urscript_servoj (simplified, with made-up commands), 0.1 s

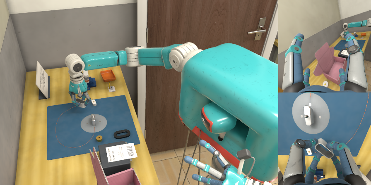R joints 0 65 12 89 -116 100 -120, 335 -623 80, 1 -1 -100, 41 -91 1, 50, tips 0 -31 123, 16 0 123, 0 32 123, -15 0 123. L joints 25 40 -2 140 -99 54 -68, 370 117 382, 38 -92 -7, -83 -38 42, 126, tips 0 73 123, 73 0 123, 0 -73 123, -73 0 123. Torso joints 516. Base. Camera 752 407 996, -46 -63 -62, -80 59 0
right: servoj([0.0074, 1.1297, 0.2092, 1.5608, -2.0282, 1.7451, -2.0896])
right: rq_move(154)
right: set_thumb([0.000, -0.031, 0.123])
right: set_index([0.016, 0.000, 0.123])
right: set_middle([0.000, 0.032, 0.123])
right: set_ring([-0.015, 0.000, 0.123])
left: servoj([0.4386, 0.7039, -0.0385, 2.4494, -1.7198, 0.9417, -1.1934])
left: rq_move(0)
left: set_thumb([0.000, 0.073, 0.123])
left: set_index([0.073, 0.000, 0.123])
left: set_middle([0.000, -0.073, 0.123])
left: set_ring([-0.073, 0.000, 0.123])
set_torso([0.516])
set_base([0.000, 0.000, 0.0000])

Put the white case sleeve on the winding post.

right: servoj([-0.0153, 1.1789, 0.1845, 1.6199, -1.9621, 1.7368, -1.8726])
right: rq_move(184)
right: set_thumb([0.000, -0.024, 0.121])
right: set_index([0.002, 0.000, 0.116])
right: set_middle([0.000, 0.019, 0.120])
right: set_ring([-0.003, 0.000, 0.117])
